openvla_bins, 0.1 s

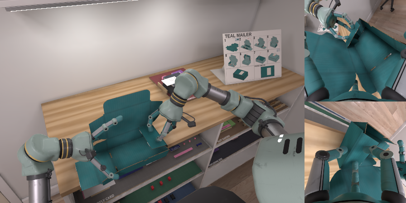R 22 126 769, -44 82 37, -77 -14 -62, 45, tips 0 -30 147, 27 16 147, -26 15 147. L -130 148 687, 81 4 58, 23 89 -38, 142, tips 0 109 127, 96 -55 129, -95 -55 129. Base. Camera 650, 3 -79 -62

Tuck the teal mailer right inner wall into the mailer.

128 128 128 128 128 128 84 128 128 128 128 128 128 128 128 128 130 130 129 128 128 128 255 128 128 128 128 128 128 128 128 128 128 128 128
